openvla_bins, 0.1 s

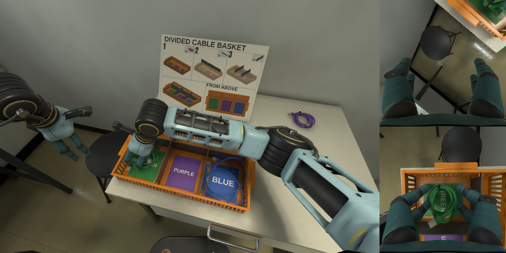R -171 88 553, -39 49 78, 25 -76 60, 48, tips 19 -32 131, 19 32 131, -19 32 131, -19 -32 131. L -340 25 503, -9 35 93, 35 89 -30, 112, tips 19 66 131, 19 -66 131, -19 -67 131, -19 66 131. Base. Head 0 52. Camera 1323, 0 -62 -79

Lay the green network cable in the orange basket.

128 132 133 128 128 128 109 128 128 128 128 128 128 128 128 128 128 128 128 128 128 128 128 128 128 255 128 128 128 128 128 128 128 128 128 128 128 128 128 128 128 128 128
